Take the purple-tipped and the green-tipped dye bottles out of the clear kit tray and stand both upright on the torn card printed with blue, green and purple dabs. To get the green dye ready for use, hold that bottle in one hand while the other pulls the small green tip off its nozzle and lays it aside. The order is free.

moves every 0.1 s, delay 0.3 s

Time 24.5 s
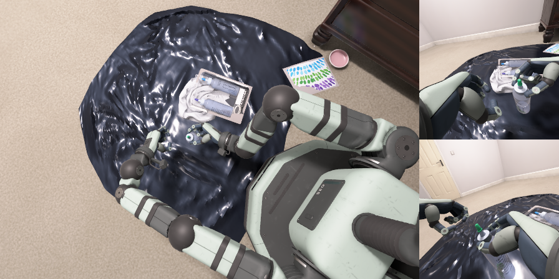C582 R477741287411537472470500595014t512521605i512558605m505538554r492536548e541661297 L460737284555583509517500401010t514477591i515444591m505463563r492466556e482676216

R501506499496500510500
R500507500498501506500
R500506500499501503500
R501504500t501506499i501494499
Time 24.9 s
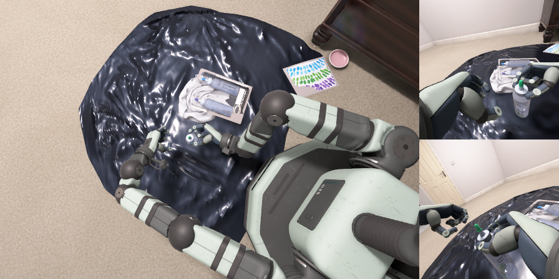C582 R478742287407521470470501595014t512521605i512558605m505538554r492536548e540666295 L460737284555583509517500401010t514477591i515444591m505463563r492466556e482676216

Rt500502500i500498500
R500500500t500499500i500501500
hold
Rt500499500i500501500
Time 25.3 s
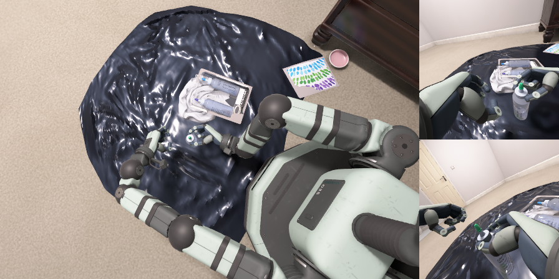C582 R478745287406517471471501596014t512521605i512558605m505538554r492536548e540671294 L460737284555583509517500401010t514477591i515444591m505463563r492466556e482676216

Rt500499500i500501500
Rt500497500i500503500
Rt500493500i500506500m500499502r500499502
Rt500491499i500509500m500500505r500499504
Rt500491499i500509500m500499506r500499505
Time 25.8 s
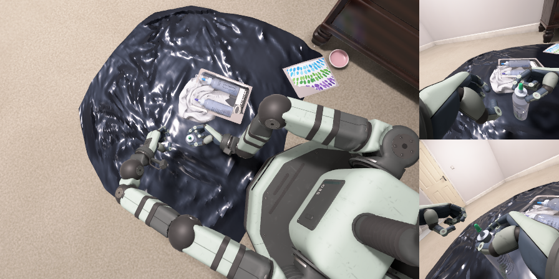C582 R477745287406517471471501596017t512519605i512560605m505538554r492536548e540671294 L460737284555583509517500401010t514477591i515444591m505463563r492466556e482676216

Rt501494500m500500505r500499505
Rt501497500m500500503
Rm500500502r500500502
Rr500500501
